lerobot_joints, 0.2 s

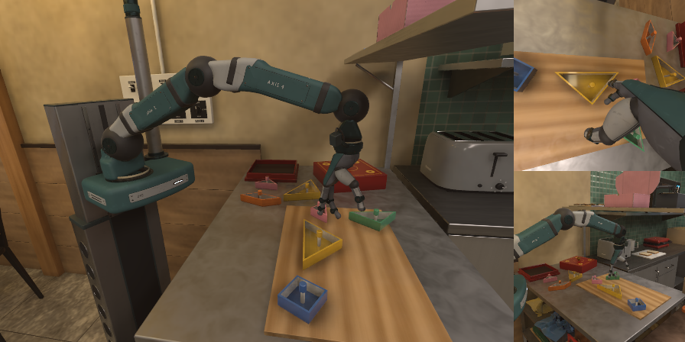R joints -20 53 55 72 -142, 689 200 132, 57 -19 -80, -76 24 -60, 88, tips 14 20 124, 26 140 102, 4 107 125. Torso joints 688. Base. Camera 866 -381 431, -58 74 -32, 79 61 -4
{"j1.pos": -20.4, "j2.pos": 53.4, "j3.pos": 55.0, "j4.pos": 71.8, "j5.pos": -141.7, "grip.pos": 92, "thumb_x.pos": 14.5, "thumb_y.pos": 19.8, "thumb_z.pos": 124.1, "index_x.pos": 26.0, "index_y.pos": 139.7, "index_z.pos": 101.7, "middle_x.pos": 3.9, "middle_y.pos": 106.6, "middle_z.pos": 125.3, "t1.pos": 687.7, "forward.pos": 0.0, "left.pos": 0.0, "turn_left.pos": 0.0}

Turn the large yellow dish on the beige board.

{"j1.pos": -20.4, "j2.pos": 53.5, "j3.pos": 55.4, "j4.pos": 71.2, "j5.pos": -141.7, "grip.pos": 92, "thumb_x.pos": 14.6, "thumb_y.pos": 19.8, "thumb_z.pos": 124.2, "index_x.pos": 26.0, "index_y.pos": 139.7, "index_z.pos": 101.7, "middle_x.pos": 4.0, "middle_y.pos": 106.5, "middle_z.pos": 125.3, "t1.pos": 687.6, "forward.pos": 0.0, "left.pos": 0.0, "turn_left.pos": 0.0}
